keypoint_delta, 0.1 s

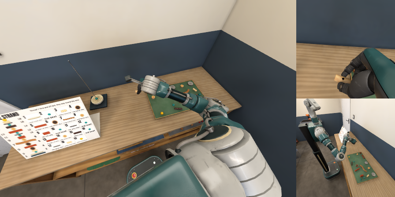R -63 498 411, -37 93 4, 12 0 99, 3, tips 15 34 125, 16 60 126, 7 44 68, -10 41 61, -21 40 55. Base. Head -28 55. Camera 689, 0 82 58, 100 0 0

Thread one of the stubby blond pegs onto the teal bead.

R458462510501499494495499485t500506498i501493497m500500500r500500500l500500500 B500500500
